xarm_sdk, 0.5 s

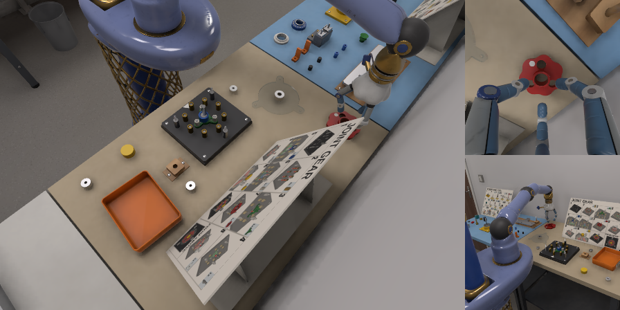R 685 164 916, -1 0 -100, 99 17 -1, 50, tips 0 -33 146, 28 16 146, -29 16 147. Base. Camera 736 -418 1517, -30 36 -88, 73 68 3
arm.set_servo_cartesian([685.3, 164.1, 915.6, -179.4, -0.1, 99.8])
arm.set_gripper_position(298)
arm.move_thumb(0.0, -33.1, 146.4)
arm.move_index(28.4, 16.3, 146.5)
arm.move_middle(-28.8, 16.2, 146.9)
base.move(0.0, 0.0, 0.0)

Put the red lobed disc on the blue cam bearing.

arm.set_servo_cartesian([681.3, 165.4, 885.3, -179.5, -0.1, 99.8])
arm.set_gripper_position(301)
arm.move_thumb(0.0, -33.7, 146.3)
arm.move_index(28.6, 17.1, 146.4)
arm.move_middle(-28.9, 16.2, 146.8)
base.move(0.0, 0.1, 0.0)
